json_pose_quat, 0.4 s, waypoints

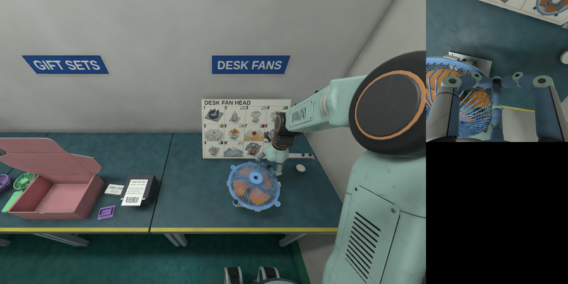R 434 -37 123, -1 0 -100, -29 -96 0, 18, tips 0 -17 132, 15 8 132, -14 8 132. Base. Camera 53 210 708, 67 0 -74, 0 -100 0
{"arm": {"position": [0.434, -0.037, 0.123], "rotation": [0.002, 0.989, -0.146, -0.002], "gripper": 0.018, "thumb": [0.000, -0.017, 0.132], "index": [0.015, 0.008, 0.132], "middle": [-0.014, 0.008, 0.132]}, "base": [0.000, 0.000, 0.000]}

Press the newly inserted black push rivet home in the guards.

{"arm": {"position": [0.433, -0.037, 0.132], "thumb": [0.000, -0.018, 0.132], "middle": [-0.015, 0.008, 0.132]}, "base": [0.000, -0.001, 0.000]}
